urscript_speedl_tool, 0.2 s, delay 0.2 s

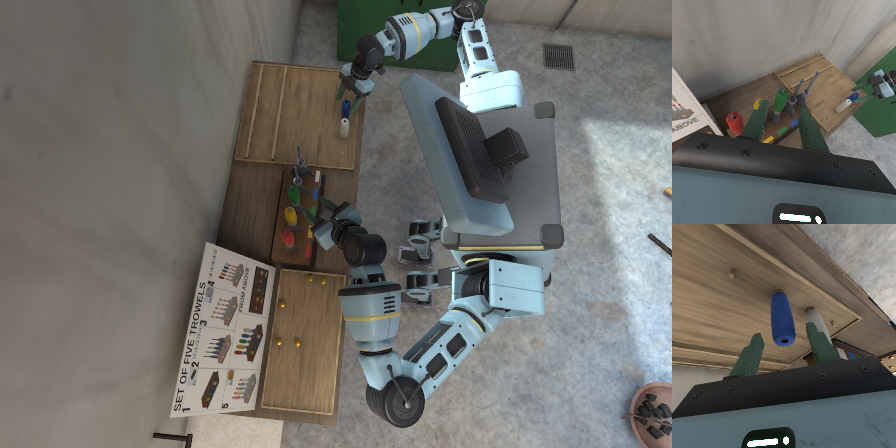R 60 1178 816, -31 91 -27, 65 -1 -76, 60. L -31 939 347, -53 53 66, 78 -1 63, 42. Base. Camera 1282, 2 95 31, 100 -2 0

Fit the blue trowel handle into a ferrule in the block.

speedl(in_tool([0.014, -0.001, 0.032, 0.00, 0.00, 0.00]), a=5) # right
rq_move(117) # right
speedl(in_tool([0.000, 0.000, 0.000, 0.00, 0.00, 0.00]), a=5) # left
rq_move(158) # left
set_base([0.000, 0.000, 0.00])
